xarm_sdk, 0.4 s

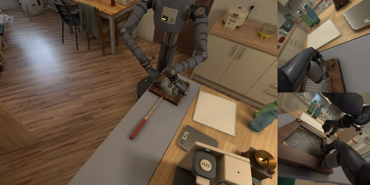R 545 139 54, 10 32 -94, 28 90 34, 14, tips 15 33 125, 24 62 125, 6 62 126, -10 40 66, -21 39 60. L 586 324 64, 1 0 -100, 24 -97 0, 8, tips 18 -31 106, 18 -63 108, 7 -44 74, -10 -40 66, -21 -39 60. Base. Camera 1412 365 967, -59 -26 -76, -47 88 7
right.set_servo_cartesian([544.7, 138.8, 54.1, 160.2, 0.2, 162.7])
right.set_gripper_position(120)
right.move_thumb(15.3, 33.2, 125.1)
right.move_index(24.0, 61.7, 125.5)
right.move_middle(5.9, 61.6, 125.6)
right.move_ring(-9.8, 40.1, 66.1)
right.move_little(-21.1, 39.4, 59.7)
left.set_servo_cartesian([586.3, 323.9, 63.5, 179.8, -0.4, 13.9])
left.set_gripper_position(69)
left.move_thumb(17.8, -30.6, 106.2)
left.move_index(17.8, -63.0, 107.9)
left.move_middle(6.6, -43.8, 74.0)
left.move_ring(-9.7, -39.9, 66.1)
left.move_little(-21.4, -38.9, 59.7)
base.move(0.0, 0.0, 0.0)

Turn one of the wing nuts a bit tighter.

right.set_servo_cartesian([543.2, 135.8, 38.4, 160.9, -0.1, 162.8])
right.set_gripper_position(319)
right.move_thumb(15.3, 11.1, 126.0)
right.move_index(24.1, 61.9, 125.5)
right.move_middle(5.9, 61.8, 125.6)
right.move_little(-21.0, 39.4, 59.9)
left.set_servo_cartesian([605.8, 332.4, 61.8, 179.9, -0.1, 33.5])
left.set_gripper_position(70)
left.move_thumb(17.9, -30.5, 106.3)
left.move_index(17.7, -62.4, 107.3)
left.move_middle(6.6, -43.8, 74.1)
left.move_ring(-9.7, -39.9, 65.6)
left.move_little(-21.6, -38.9, 59.3)
base.move(0.0, 0.1, 0.0)
